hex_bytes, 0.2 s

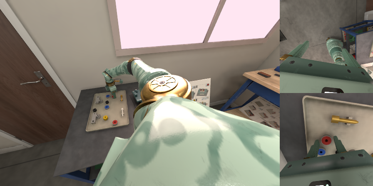R -230 568 593, 0 100 -1, 51 0 -86, 48. L -496 173 -293, -1 100 0, 27 0 96, 110. Base. Head -74 42. Camera 597, 0 67 74, 100 0 0

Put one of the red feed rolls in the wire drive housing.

802801862800800800913800800800800800800000800800800800800
